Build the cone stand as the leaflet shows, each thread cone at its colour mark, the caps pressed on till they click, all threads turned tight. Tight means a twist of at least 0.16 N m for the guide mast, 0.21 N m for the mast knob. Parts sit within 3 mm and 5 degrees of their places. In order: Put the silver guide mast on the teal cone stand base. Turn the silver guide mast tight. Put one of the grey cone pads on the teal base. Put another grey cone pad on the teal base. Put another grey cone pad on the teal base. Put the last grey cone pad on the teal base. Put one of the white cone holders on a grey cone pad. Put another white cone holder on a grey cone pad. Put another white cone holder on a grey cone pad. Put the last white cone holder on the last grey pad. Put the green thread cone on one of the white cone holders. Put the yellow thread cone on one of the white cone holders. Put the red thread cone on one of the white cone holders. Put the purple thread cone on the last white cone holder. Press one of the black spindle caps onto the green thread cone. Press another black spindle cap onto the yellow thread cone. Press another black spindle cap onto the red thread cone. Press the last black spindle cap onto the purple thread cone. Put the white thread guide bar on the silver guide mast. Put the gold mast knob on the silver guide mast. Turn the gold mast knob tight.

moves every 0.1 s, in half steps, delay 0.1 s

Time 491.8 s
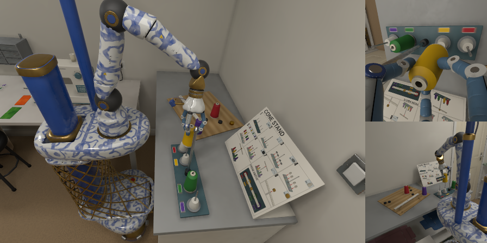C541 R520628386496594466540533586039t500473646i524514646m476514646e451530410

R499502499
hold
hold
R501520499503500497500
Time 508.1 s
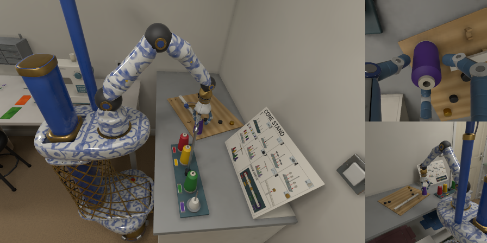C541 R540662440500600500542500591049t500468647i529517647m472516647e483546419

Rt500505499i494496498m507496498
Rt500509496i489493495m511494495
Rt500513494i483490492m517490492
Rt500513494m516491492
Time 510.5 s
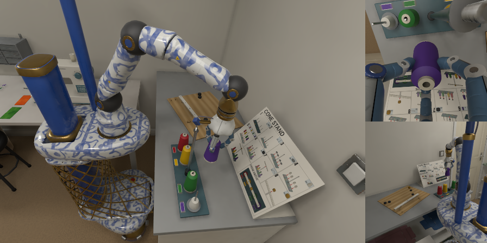C541 R541622357498600501547500588038t500473646i524514646m477513646e470541389

R460510396500494497500i485489493
R456516406498494496500
R454520421497494497500
R467524447499494499500
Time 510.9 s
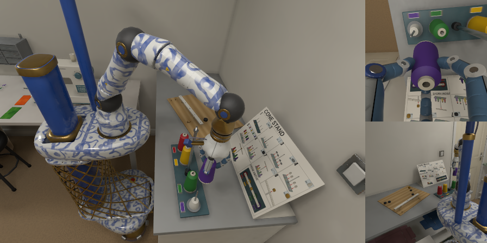C541 R532624336500600501542499591038t500473646i524513646m477513646e467543381

R482526472
R494518492
hold
hold
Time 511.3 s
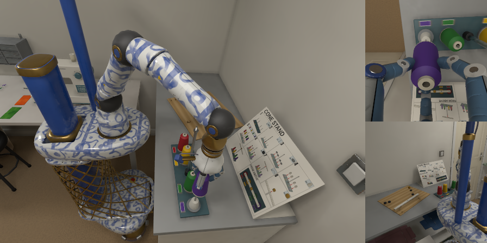C541 R529629330501600501540499591038t500473646i524513646m477513646e467544379

hold
R499520499
R497544497
R499558499499500501500
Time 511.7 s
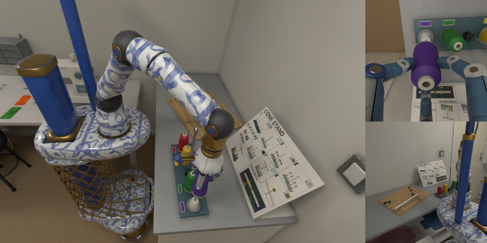C541 R528632330500600500540500591038t500473646i524513646m477513646e468544378

R500560500
R500562500i485489493m513490494
R497562500501500501500
R499564499500500503500
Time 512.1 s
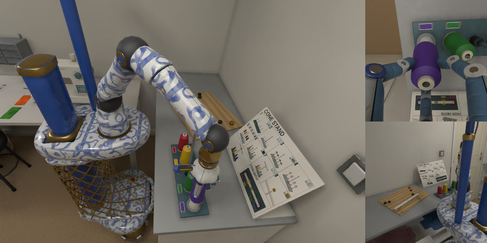C541 R528645330500600500540500592038t500473646i524513646m477512646e472548375

R500560500
R500550500
R500538500
R500520500
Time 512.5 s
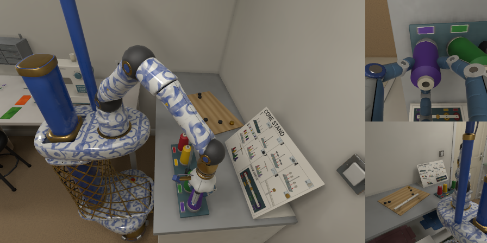C541 R528657330498600500540501592038t500473646i524513646m477512646e475552372

hold
R499500499
hold
R500500500t500510497i489491495m510492496
Rt500503499i496497499m503497499
Rt500499500i501500500m499500500
Rt500499500i501501500m499501500
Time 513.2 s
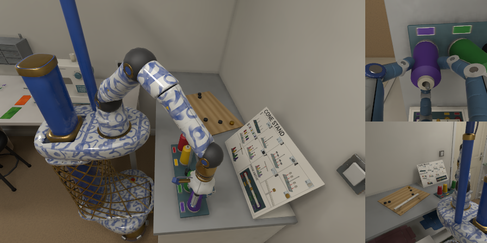C541 R528659330499600500540501592041t500471646i525514647m476513647e475552372

Rt500498500i501501500m499501500
Rt500498500i502501500m498501500
Rt500495500i505502500m494503500
Rt500493500i506504500m493504500
hold
Rm497502500
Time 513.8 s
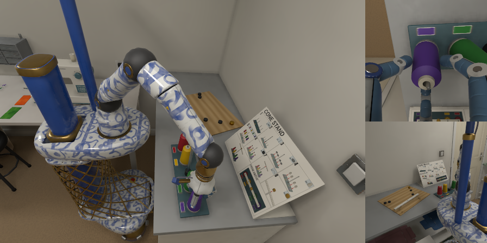C541 R528659330498600500540501592054t500465647i531517647m470517647e475552372

hold
Rm499501500
R500496500
R501478501
R502456504501502501500
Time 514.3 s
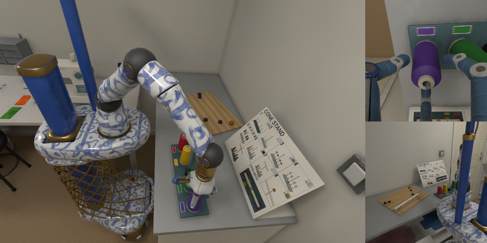C541 R528658330498600500540501592058t500463647i532519647m468518647e475552373

R505436510
R510426515499500501500
R519418529499500501500
R528416546
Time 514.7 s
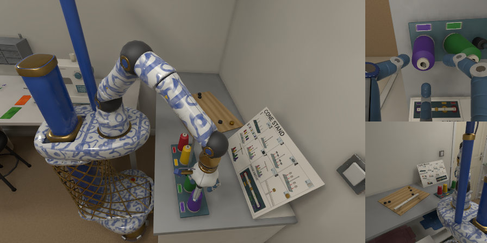C541 R530644332498600499541501591059t500463646i532519647m468519647e472547378

R536426561500500503500
R542442575
R546456585501500501500
R545468589
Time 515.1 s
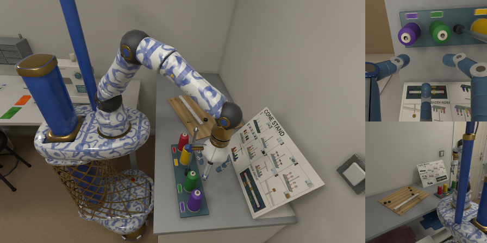C541 R538630347497600499541502591059t500463646i532519647m468519647e472543386

R544478594501500501500
R544486596
R542494595
R538502597
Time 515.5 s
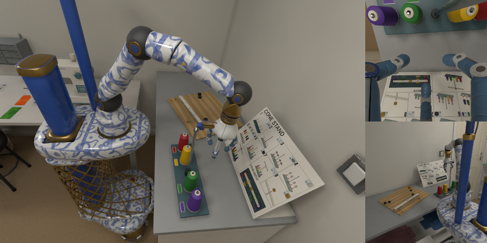C541 R548625367496600499541502591059t500463646i532519647m468519647e476543393

R535510597501498499500
R535514600
R534520598
R532526597501498499500
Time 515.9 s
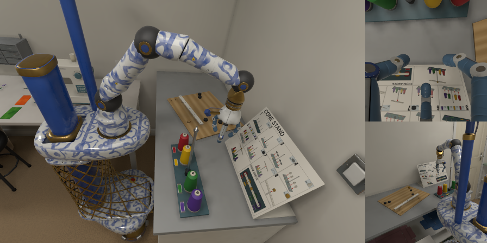C541 R556628388497600499541502591059t500463646i532519647m468519647e481545400

R529532597
R528534598501498499500
R527538597501498499500
R528542593
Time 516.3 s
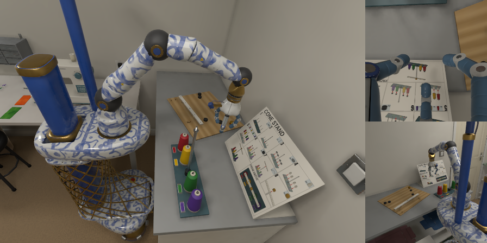C541 R562635409497600500539501592059t500463646i532519647m468519647e487550407

R528546593501498499500
R526548591500496497500
R525550590
R525552590503498497500
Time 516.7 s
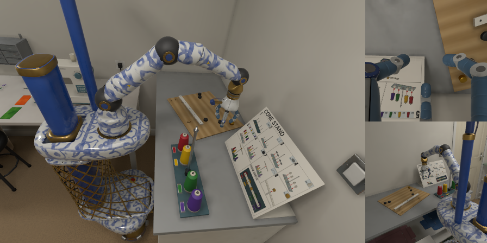C541 R569645429498600499537501593059t500463646i532519647m468519647e495558416

R525554587503498497500
R524556586
R524558586501498499500
R525560584501496499500
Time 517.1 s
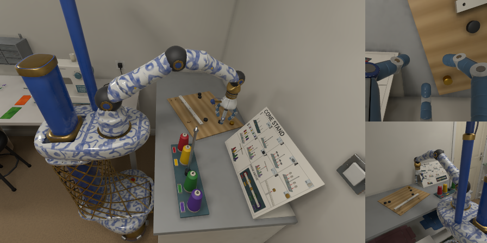C541 R574657448498600500536500593059t500463646i532519647m468519647e502570426

R523560580
R520560572500498497500
R514552549
R509542528
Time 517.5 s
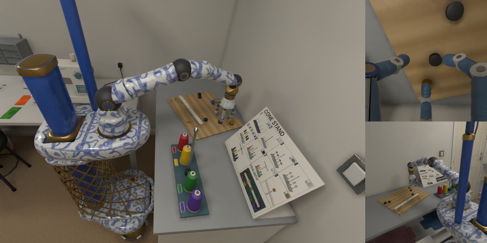C541 R579670464499600500534501594059t500463646i532519647m468519647e507586436

R506524511
R502508504
hold
hold
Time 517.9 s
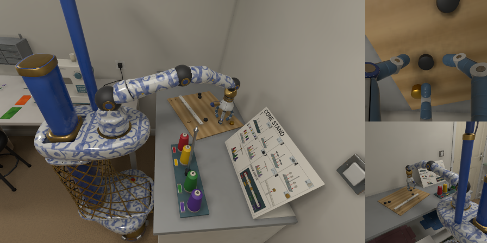C541 R580674467499600500534500594059t500463646i532519647m468519647e508589437

hold
hold
R497518497500498500500t500505500i495497500m505497500
R496532496
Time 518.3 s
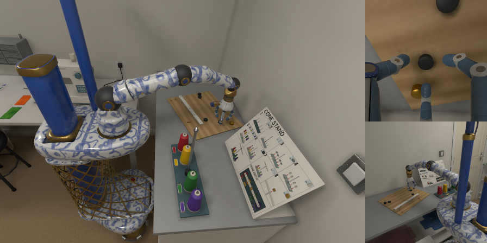C541 R580675466500600500534500594056t500464646i531518647m468518647e508590436

R497526497t500505500i495497500
Rt500505500i495497500m505497500
Rt500501500i498498499m502499500
Rt500505498i493495497m509495497
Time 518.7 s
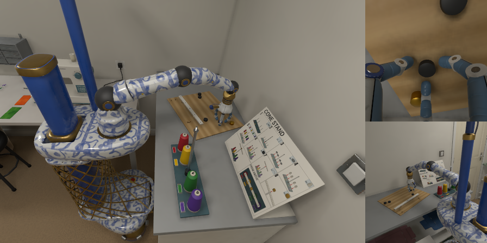C541 R579678466500600500534500594045t500470646i525515647m472516647e508590436

Rt500505498i493496497
Rm507496498
Rt500503500
Rt500498502i503502502m497502502
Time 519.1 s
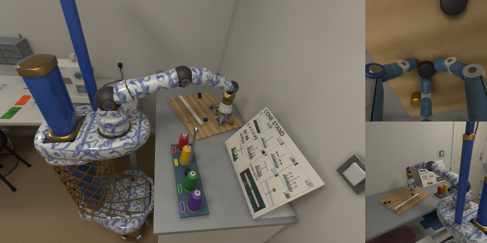C541 R579679466500600500534500594030t500475645i519511644m481511644e508591436

Rt500503502i499499503m502499503
Rt500509501i494496502m507496502
Rt500501500i499500500m501500500
R499502501t500505498i494497497m507496497
Rt500505498i493496497m508495496
